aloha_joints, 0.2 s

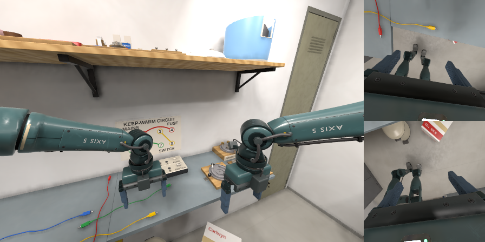R joints -9 124 16 135 -62 70 -133, 304 -285 1129, 0 0 -100, 0 -100 0, 110. L joints 121 2 -123 86 -53 65 -114, 447 -25 1086, 0 0 -100, 0 -100 0, 110. Torso joints 482. Base. Head -20 18. Camera 116 -32 1454, 89 -33 -30, -35 -94 0
[2.117, 0.031, -2.155, 1.500, -0.919, 1.137, -1.988, 1.00, -0.156, 2.168, 0.271, 2.349, -1.079, 1.222, -2.321, 1.00, 0.482, 0.000, 0.000, 0.000, -0.352, 0.311]

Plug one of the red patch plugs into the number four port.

[2.116, 0.030, -2.155, 1.498, -0.919, 1.138, -1.989, 1.00, -0.157, 2.168, 0.271, 2.348, -1.079, 1.222, -2.322, 1.00, 0.482, 0.031, -0.030, 0.002, -0.352, 0.311]
